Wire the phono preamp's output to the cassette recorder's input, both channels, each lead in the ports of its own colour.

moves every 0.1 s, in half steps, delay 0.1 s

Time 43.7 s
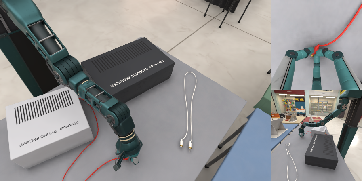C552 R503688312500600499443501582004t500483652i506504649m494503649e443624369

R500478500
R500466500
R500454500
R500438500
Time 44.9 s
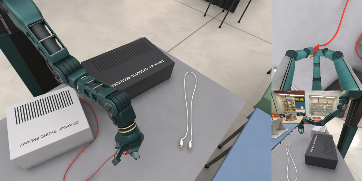C552 R503670314501600500447501585004t500482652i506504649m494503649e443625370

R481458552497534497500
R481458555497534497500
R481458555497534494500
R480458554497534494500
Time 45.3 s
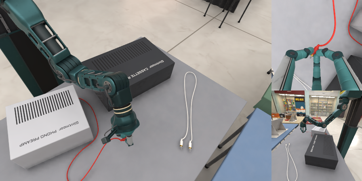C552 R499662323504600497466504594004t500482652i506504649m494503649e441630376

R478458552499534496500
R480460551497532497500
R487474532499520499500
R496492513500508500500
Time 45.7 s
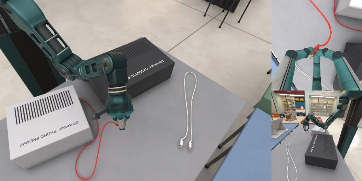C552 R495653334507599493489508599004t500482652i506504649m494503649e441634383

hold
hold
hold
hold
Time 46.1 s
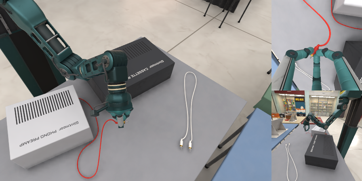C552 R495653334507600493490508599004t500482652i506504649m494503649e441634384

B498500500
B491500500
B481500500
B470500500
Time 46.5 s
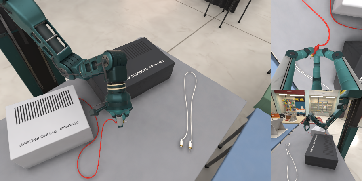C552 R493654335507600493490507599004t500482652i506504649m494503649e440634384

B460500500
B452500501
B445500501
B439500501
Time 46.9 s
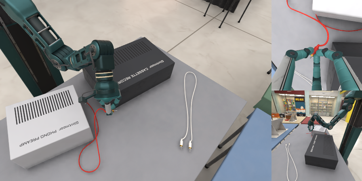C552 R481653349507600493490508599004t500482652i506504649m494503649e430634396

B434500500
B432500500
B430500500
B431500501
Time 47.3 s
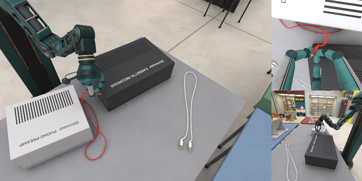C552 R462653369507600493490508599004t500482652i506504649m494503649e411634416

B433500501
R501500499 B436500501
B441500500
B448500500
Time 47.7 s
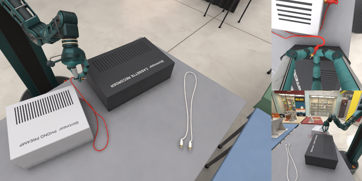C552 R443653390507600493490508599004t500482652i506504649m494503649e392634437

B456500500
B465500500
B475500500
B485500500
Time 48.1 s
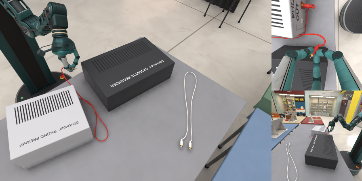C552 R430653403507599493490508599004t500482652i506504649m494503649e378634451

hold
hold
hold
hold
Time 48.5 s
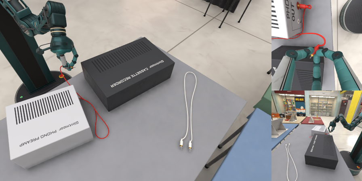C552 R429653405507600493490508599004t500482652i506504649m494503649e376634454

hold
R486520494503514500500
R475544486506530503500
R471558481507538504500
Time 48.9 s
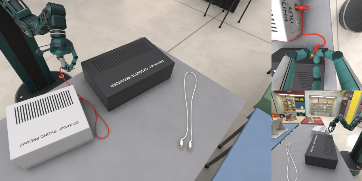C552 R427656404506600494497506600004t500482652i506504649m494503649e375634454

R475556486507536502500
R479560490506536503500
R482564496504536504500
R490572501504536504500
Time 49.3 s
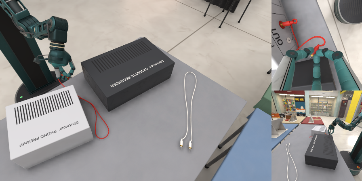C552 R422669401503600498524502597004t500482652i506504649m494503649e373635453

R496580504504536504500
R499574504503524503500
R500558503501510501500
R499532501
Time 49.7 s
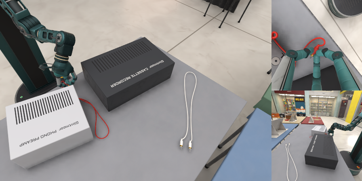C552 R421685402500600500544500590004t500482652i506504649m494503649e373635453

R499510501
R500502500499500499500
hold
hold
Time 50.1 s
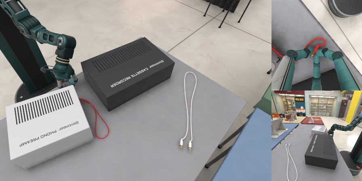C552 R421687402500600500544500590004t500482652i506504649m494503649e373635453

Rm530483470
Rt500527484i478487481m522487481
Rt500511495i496498496m504498496
Rt500499500i510506503m490506503
Rt500497500i512507504m487507504
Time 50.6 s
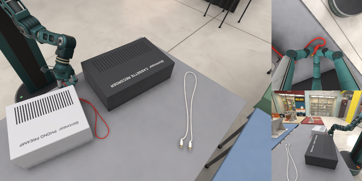C552 R421687402500600500544500590006t500482653i507504649m493504649e373635453

Ri513508504m487508504
Ri508504502m492504502
Ri502501500m498501500
Ri499499500m501499500
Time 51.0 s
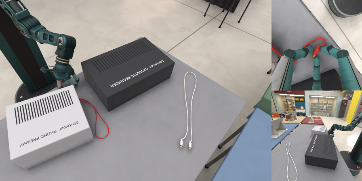C552 R421687402500600500544500590027t500479653i520511653m480511653e373635453

hold
Rt500501500
hold
hold
R500474500496498499500t500502500i497498499m503498499
